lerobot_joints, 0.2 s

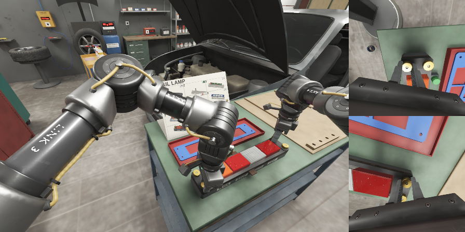R joints 102 17 -147 39 -60 48 -121, 690 -402 65, 0 0 -100, 86 -50 0, 23. L joints 106 -10 -106 98 -69 12 124, 418 -63 64, 0 0 -100, 97 26 0, 23. Torso joints 764. Base. Camera 137 10 555, 80 10 -59, 12 -99 0
{"right_j1.pos": 102.1, "right_j2.pos": 17.1, "right_j3.pos": -147.1, "right_j4.pos": 38.8, "right_j5.pos": -59.8, "right_j6.pos": 47.7, "right_j7.pos": -120.8, "right_grip.pos": 21, "left_j1.pos": 105.7, "left_j2.pos": -10.0, "left_j3.pos": -105.7, "left_j4.pos": 98.5, "left_j5.pos": -69.5, "left_j6.pos": 12.5, "left_j7.pos": 123.7, "left_grip.pos": 21, "t1.pos": 763.7, "forward.pos": 0.0, "left.pos": 0.0, "turn_left.pos": 0.0}

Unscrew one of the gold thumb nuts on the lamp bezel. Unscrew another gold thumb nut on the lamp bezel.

{"right_j1.pos": 102.8, "right_j2.pos": 17.2, "right_j3.pos": -148.6, "right_j4.pos": 40.6, "right_j5.pos": -57.4, "right_j6.pos": 48.1, "right_j7.pos": -147.2, "right_grip.pos": 0, "left_j1.pos": 104.1, "left_j2.pos": -9.5, "left_j3.pos": -103.7, "left_j4.pos": 98.5, "left_j5.pos": -72.1, "left_j6.pos": 11.3, "left_j7.pos": 151.9, "left_grip.pos": 0, "t1.pos": 764.6, "forward.pos": -0.1, "left.pos": 0.0, "turn_left.pos": 0.0}
